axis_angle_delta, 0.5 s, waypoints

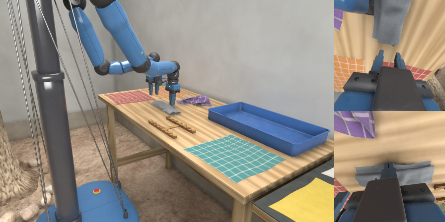R 566 13 30, -1 1 -100, 1 -100 -1, 2. L 507 143 71, -1 0 -100, -100 0 1, 32. Base. Camera -263 -1201 478, 52 79 -32, 84 -54 1

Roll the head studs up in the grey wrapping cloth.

right position: 2.2 0.1 0.7; rotation: 0.32 -0.93 0.21 0.3; gripper: 0.0
left position: 0.0 0.0 0.0
base: 0.0 0.0 0.0
